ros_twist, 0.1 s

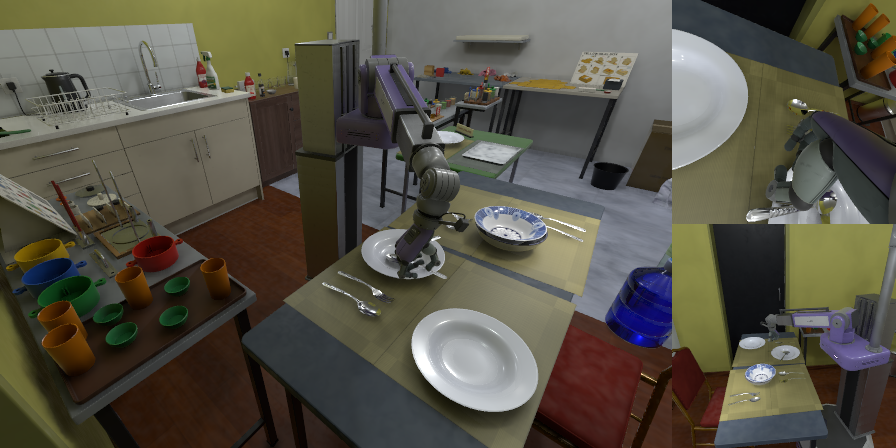R 366 -537 69, 30 24 -92, -66 -65 -38, 9, tips 17 27 104, 18 66 105, 7 36 87, -9 31 78, -18 32 71. Base. Camera 482 -1178 609, -41 74 -53, 88 47 -3

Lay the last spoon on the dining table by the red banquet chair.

twist: {linear: {x: 0.012, y: 0.103, z: -0.002}, angular: {x: -0.35, y: 0.35, z: 0.56}}
gripper: {position: 0.005}
thumb: {thumb_x: 0.010, thumb_y: 0.036, thumb_z: -0.009}
index: {index_x: 0.015, index_y: -0.045, index_z: -0.017}
middle: {middle_x: 0.000, middle_y: -0.010, middle_z: -0.020}
ring: {ring_x: 0.001, ring_y: -0.009, ring_z: -0.015}
little: {little_x: 0.003, little_y: -0.002, little_z: -0.014}
cmd_vel: {linear: {x: 0.000, y: 0.000}, angular: {z: 0.00}}
